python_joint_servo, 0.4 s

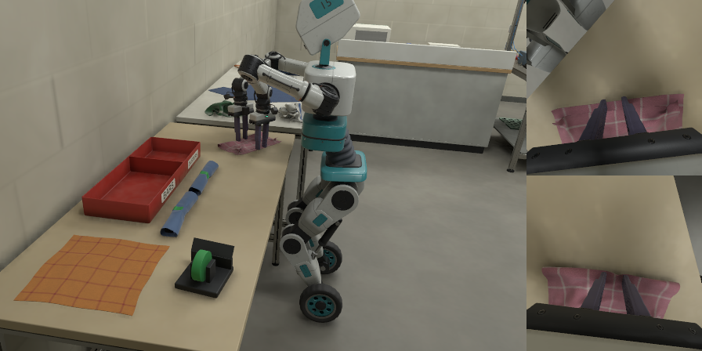R joints 97 26 -106 98 99 -75 -76, 433 -81 17, -7 5 -100, -58 -82 0, 36. L joints 112 5 -119 113 103 -58 63, 324 -4 14, 0 0 -100, 58 82 0, 33. Torso joints 294. Base. Camera 43 1951 770, 12 -90 -42, -99 -16 5
right.servo_j([1.686, 0.461, -1.855, 1.714, 1.727, -1.306, -1.319])
right.gripper.move(0.036)
left.servo_j([1.961, 0.096, -2.072, 1.973, 1.791, -1.014, 1.100])
left.gripper.move(0.033)
torso.move(0.294)
base.move(0.000, 0.000, 0.000)

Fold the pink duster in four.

right.servo_j([1.678, 0.459, -1.858, 1.712, 1.719, -1.299, -1.310])
right.gripper.move(0.031)
left.servo_j([1.955, 0.094, -2.076, 1.971, 1.782, -1.010, 1.095])
left.gripper.move(0.029)
